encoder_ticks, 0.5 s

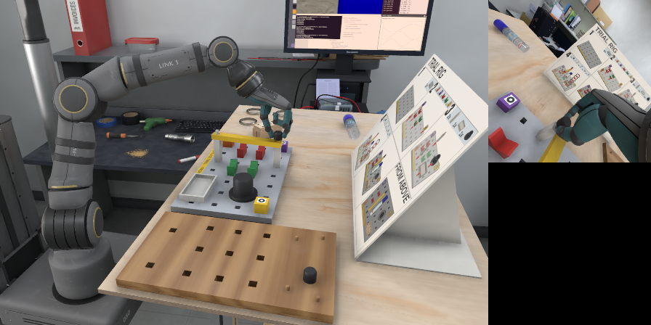R joints -107 22 -91 80 8 61 23, 460 235 100, 8 2 -100, 100 0 8, 7, tips 13 25 104, 13 53 105, 5 38 52. Torso joints 509. Base. Camera 576 -590 438, -21 87 -44, 97 23 -1
825,2293,1013,2953,2134,2742,2309,7,13,25,104,13,53,105,5,38,52,509,0,0,2048

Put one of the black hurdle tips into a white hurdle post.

836,2290,1017,2935,2135,2758,2304,14,13,20,104,13,59,105,5,37,54,509,0,0,2048
